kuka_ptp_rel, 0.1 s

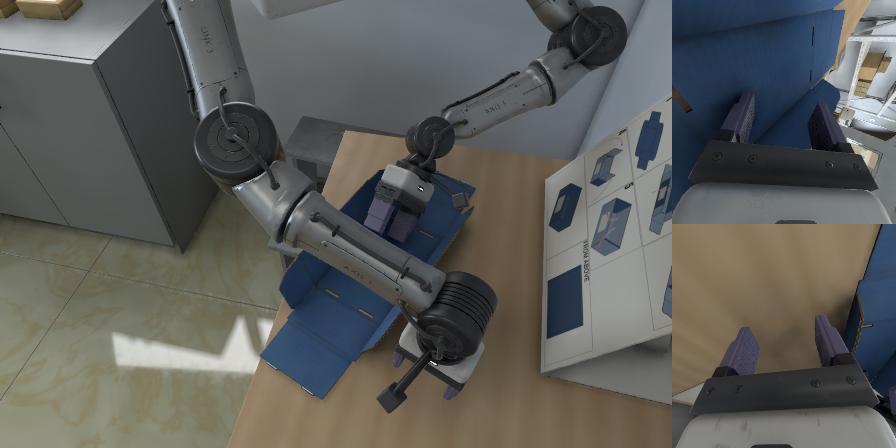R joints 64 14 -78 46 68 -83 -88, 642 -156 51, -10 -5 -99, -86 -50 11, 70. L joints 53 24 -104 109 2 -39 -47, 387 -74 45, 40 -69 -61, 3 -65 76, 67. Torso joints 426. Camera 869 -386 733, -59 26 -76, 44 90 -4

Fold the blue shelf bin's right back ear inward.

R: PTP_REL {A1 -1.07, A2 3.12, A3 0.01, A4 5.53, A5 -0.43, A6 -0.45, A7 2.30}
L: PTP_REL {A1 1.13, A2 -0.04, A3 -1.02, A4 -0.52, A5 1.05, A6 2.41, A7 -0.94}
L: GRIP(70.0)
